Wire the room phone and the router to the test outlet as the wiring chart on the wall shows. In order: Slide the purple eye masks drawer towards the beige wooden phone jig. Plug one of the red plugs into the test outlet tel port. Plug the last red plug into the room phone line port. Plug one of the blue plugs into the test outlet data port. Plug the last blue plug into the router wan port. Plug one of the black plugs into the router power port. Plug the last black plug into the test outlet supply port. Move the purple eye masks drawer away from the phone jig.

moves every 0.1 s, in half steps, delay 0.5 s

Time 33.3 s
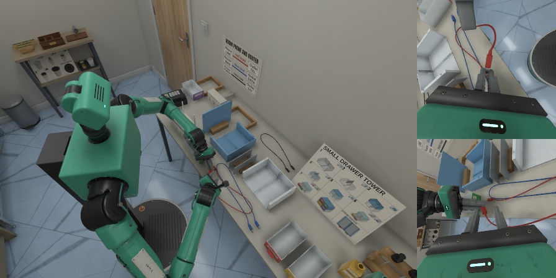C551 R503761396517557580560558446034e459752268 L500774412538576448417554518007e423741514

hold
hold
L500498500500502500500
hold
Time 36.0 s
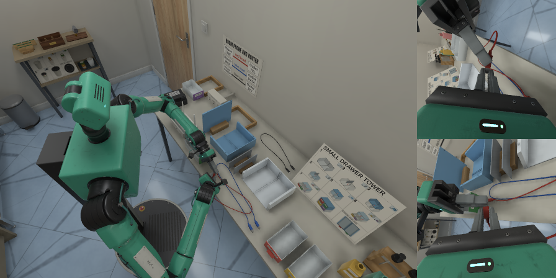C551 R502767402517556581562558446013e458756273 L506768405548558434457581540014e424739515

R497494480496500494500 L504468562
R510486463489500483500 L505462572
R529474448480500471500 L502464566
R546468439472502462500 L499470550
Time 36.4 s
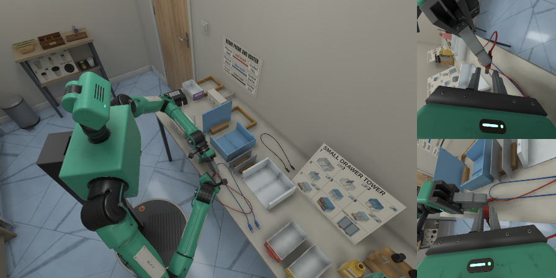C551 R502767402517556581562558447013e458756273 L506768405547558434457581540028e424738516

R554466435467502460500e536454474 L498480532
R554466441464500464500 L499488516
R547470451468500472500 L500494506
R535478462475500480500
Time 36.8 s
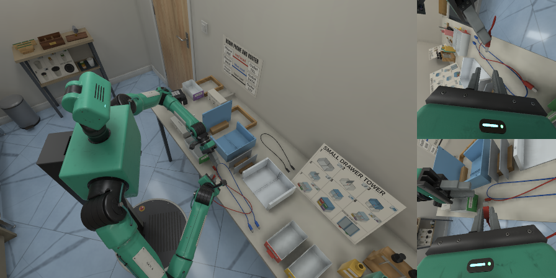C551 R503765397521558578565552444013e458754269 L507762417548558434457581540028e420728524

R522486475485500487500
R511490487492500493500
hold
R500498498
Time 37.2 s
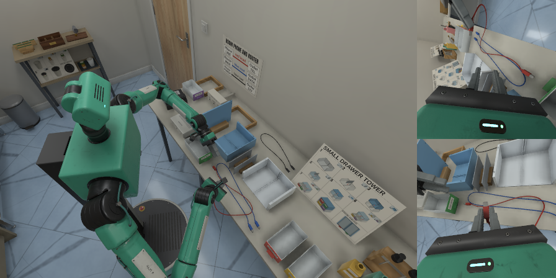C551 R514758384539567563575517436013e464745263 L507757425548558434457581540028e416721529

R498498500500500500500
R498498498
hold
hold
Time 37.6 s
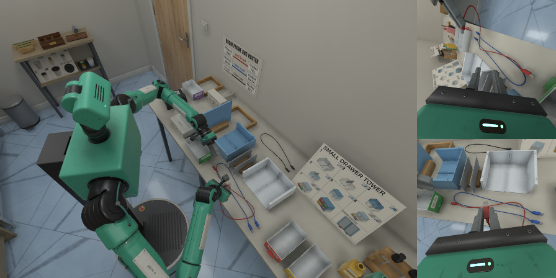C551 R520755378546570554576500435013e468740262 L507757426547558433457581540028e416721529

hold
L492502499499494508504
L488508501499486518500
R498498500 L480516501498476534500
L472522502497464548500
L470526502498454556500
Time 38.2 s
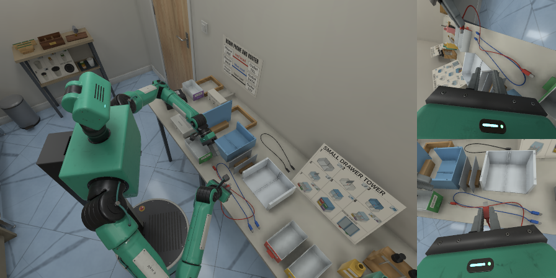C551 R520755378546571554576500435013e468740262 L507757426547558434457581540028e416721529

L468528502500448558500
L466530504502442558500e531518480
L464532504506438557500
L464534504509438551500
